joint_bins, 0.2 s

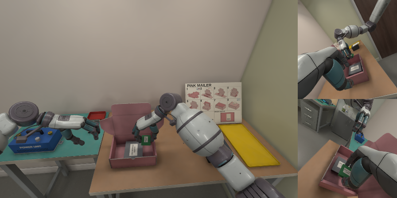R joints 68 14 -46 89 71 -88 -45, 670 108 130, 0 0 -100, -16 99 0, 43, tips 22 26 153, 30 90 155, 6 90 154. L joints 19 68 1 112 114 -58 -56, 567 359 200, 15 -31 -94, -39 85 -35, 50, tips 21 -23 153, 30 -93 154, 6 -93 155. Torso joints 497. Base. Head 9 32. Camera 193 15 686, 83 14 -53, 16 -99 0

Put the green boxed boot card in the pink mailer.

129 119 123 123 124 130 129 62 128 128 128 128 128 128 128 128 128 128 128 128 128 128 128 128 107 128 128 128 128 128 128 128 128 128 128 128 128 128 128 128
